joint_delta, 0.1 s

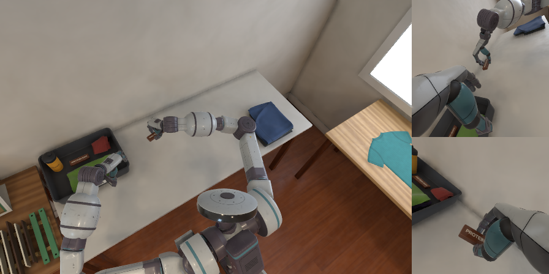R joints 128 31 -78 100 59 -81 59, 837 6 186, 7 1 -100, 98 16 7, 32, tips 22 31 153, 30 82 154, 5 83 154. L joints 149 74 -92 111 111 -61 -11, 686 296 262, 9 -10 -99, -65 75 -13, 94, tips 21 -1 154, 30 -115 155, 6 -115 155. Torso joints 274. Base. Camera -14 340 1546, 41 -36 -84, -56 -82 8

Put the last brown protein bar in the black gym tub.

R500500500500500500500485t502512497i500493498m500497499 L500500500500500500500501t500500500i500500500m500500500 B503535500
